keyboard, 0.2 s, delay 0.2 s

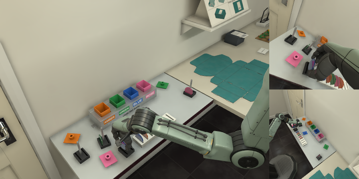R -75 767 608, 0 100 1, -56 -1 83, 41, tips 20 25 148, 31 89 150, 8 80 149, -13 52 68. Base. Camera 843, -2 62 79, 100 4 0

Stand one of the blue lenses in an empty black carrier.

> x15
